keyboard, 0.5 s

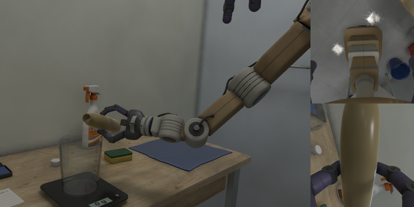R -155 222 861, -91 6 41, 8 -94 33, 39, tips 0 -32 146, 0 23 146. L 134 -81 475, 0 100 0, 0 0 100, 126, tips 0 75 146, 0 -74 147. Camera 412, 1 18 98, 100 -6 0

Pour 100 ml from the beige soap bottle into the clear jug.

R> d1 r1 w1 x15
